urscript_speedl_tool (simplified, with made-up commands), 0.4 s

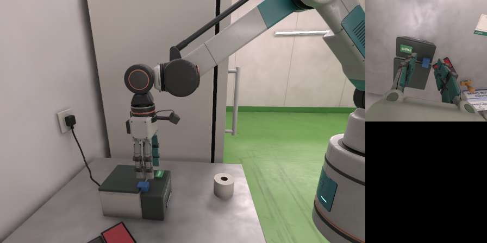R -106 300 497, 0 100 0, -13 0 -99, 55. Camera 479, -1 32 95, 100 2 0

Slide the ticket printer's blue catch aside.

speedl(in_tool([0.003, 0.008, 0.087, 0.00, 0.00, 0.00]), a=5)
rq_move(156)
